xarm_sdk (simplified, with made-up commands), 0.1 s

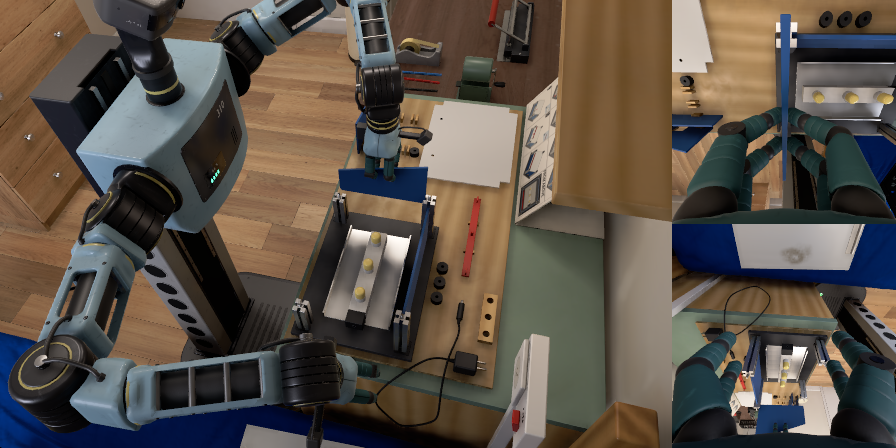R 441 -347 1006, -3 32 -95, -100 -9 0, 100, tips 18 -58 131, 19 58 131, -19 58 131, -19 -58 131. L 419 93 1007, -1 2 -100, -1 -100 -2, 0, tips 19 8 130, 19 -6 131, -19 -6 130, -19 8 130. Base. Camera 588 -615 1793, -23 56 -79, 96 27 -9
right.set_servo_cartesian([441.3, -347.4, 1006.4, 179.9, 18.8, -84.8])
right.set_gripper_position(757)
right.move_thumb(18.4, -57.8, 131.0)
right.move_index(18.6, 57.9, 130.9)
right.move_middle(-18.6, 57.7, 131.1)
right.move_ring(-18.6, -57.7, 131.2)
left.set_servo_cartesian([419.2, 92.6, 1006.7, -178.7, 0.4, -0.5])
left.set_gripper_position(0)
left.move_thumb(18.5, 8.1, 129.6)
left.move_index(18.6, -6.0, 130.7)
left.move_middle(-18.6, -6.1, 130.1)
left.move_ring(-18.6, 8.2, 129.9)
base.move(0.0, 0.0, 0.0)

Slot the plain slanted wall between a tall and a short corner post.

right.set_servo_cartesian([441.4, -347.4, 1006.3, 179.9, 18.8, -84.8])
right.set_gripper_position(756)
right.move_thumb(18.9, -58.0, 130.6)
right.move_index(18.6, 57.9, 130.7)
right.move_middle(-18.6, 57.9, 131.0)
right.move_ring(-18.6, -57.9, 131.1)
left.set_servo_cartesian([420.1, 93.0, 999.3, -178.7, 0.4, -0.5])
left.move_thumb(18.5, -16.7, 113.8)
left.move_index(18.6, 31.9, 98.8)
left.move_middle(-18.6, 29.9, 102.1)
left.move_ring(-18.6, -27.7, 102.0)
base.move(0.0, 0.1, 0.0)
